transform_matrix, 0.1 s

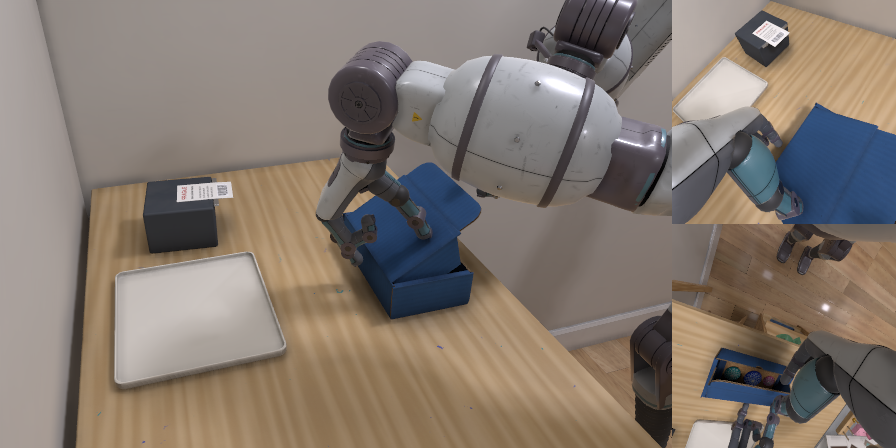R 566 -101 961, 90 -3 -44, -41 33 -85, 10, tips 21 37 153, 23 79 155, 9 54 93. L 716 -95 883, -55 11 -83, -71 45 54, 61, tips 21 -2 153, 21 -113 155, 8 -54 93. Base. Camera 1017 542 1321, -29 -81 -50, -94 33 1
right matrix: -0.175 -0.410 0.895 0.566 -0.944 0.327 -0.035 -0.101 -0.278 -0.852 -0.444 0.961; gripper: 0.010; thumb: 0.021 0.037 0.153; index: 0.023 0.079 0.155; middle: 0.009 0.054 0.093
left matrix: -0.433 -0.714 -0.551 0.716 -0.886 0.451 0.110 -0.095 0.170 0.536 -0.827 0.883; gripper: 0.061; thumb: 0.021 -0.002 0.153; index: 0.021 -0.113 0.155; middle: 0.008 -0.054 0.093
base: 0.000 0.000 0.000

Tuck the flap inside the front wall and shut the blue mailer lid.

right matrix: -0.174 -0.410 0.895 0.572 -0.944 0.328 -0.034 -0.103 -0.279 -0.851 -0.444 0.955; gripper: 0.008; thumb: 0.021 0.039 0.153; index: 0.023 0.077 0.155
left matrix: -0.432 -0.716 -0.549 0.716 -0.886 0.451 0.109 -0.095 0.170 0.533 -0.829 0.882; gripper: 0.060; thumb: 0.021 -0.004 0.153; middle: 0.008 -0.055 0.093
